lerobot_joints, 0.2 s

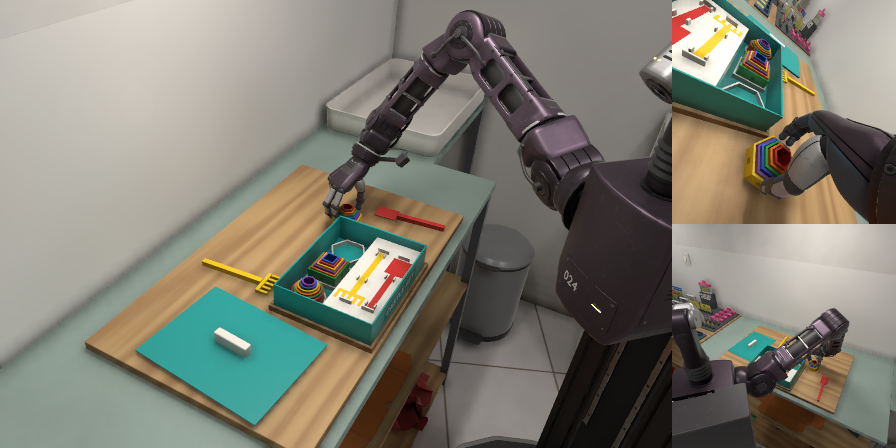R joints -15 122 -51 97 -143 -31 -123, 328 -497 60, 0 0 -100, 94 35 0, 55, tips 12 5 105, 20 72 105, 5 72 105, -9 36 47, -18 35 43. Torso joints 603. Base. Camera 675 499 773, -25 -77 -58, -96 28 5
{"j1.pos": -14.6, "j2.pos": 121.9, "j3.pos": -50.5, "j4.pos": 97.0, "j5.pos": -142.9, "j6.pos": -30.6, "j7.pos": -122.7, "grip.pos": 68, "thumb_x.pos": 12.5, "thumb_y.pos": 4.8, "thumb_z.pos": 104.6, "index_x.pos": 20.3, "index_y.pos": 72.0, "index_z.pos": 105.2, "middle_x.pos": 5.2, "middle_y.pos": 72.3, "middle_z.pos": 105.3, "ring_x.pos": -8.8, "ring_y.pos": 35.7, "ring_z.pos": 46.9, "little_x.pos": -18.3, "little_y.pos": 35.0, "little_z.pos": 42.8, "t1.pos": 603.4, "forward.pos": 0.0, "left.pos": 0.0, "turn_left.pos": 0.0}

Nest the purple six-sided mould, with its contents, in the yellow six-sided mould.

{"j1.pos": -14.6, "j2.pos": 121.9, "j3.pos": -50.5, "j4.pos": 97.0, "j5.pos": -142.9, "j6.pos": -30.6, "j7.pos": -122.8, "grip.pos": 85, "thumb_x.pos": 12.5, "thumb_y.pos": -1.2, "thumb_z.pos": 104.6, "index_x.pos": 20.3, "index_y.pos": 79.3, "index_z.pos": 105.1, "middle_x.pos": 5.2, "middle_y.pos": 79.2, "middle_z.pos": 105.3, "ring_x.pos": -8.8, "ring_y.pos": 34.1, "ring_z.pos": 51.0, "little_x.pos": -18.3, "little_y.pos": 34.0, "little_z.pos": 45.3, "t1.pos": 603.4, "forward.pos": 0.0, "left.pos": 0.1, "turn_left.pos": 0.0}
